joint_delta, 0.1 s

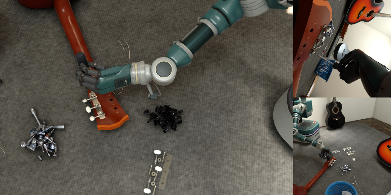R joints 15 54 -32 75 136 41 -146, 588 -569 144, 30 -92 -23, 95 29 10, 18, tips 4 28 123, 21 60 125, 4 63 126, -13 64 123, -26 60 109. Torso joints 8. Camera 823 -87 1004, -34 -33 -88, -80 60 8

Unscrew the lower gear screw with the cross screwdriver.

R456545498482273386748485t506522494i499490497m501494498r501496499l500500500
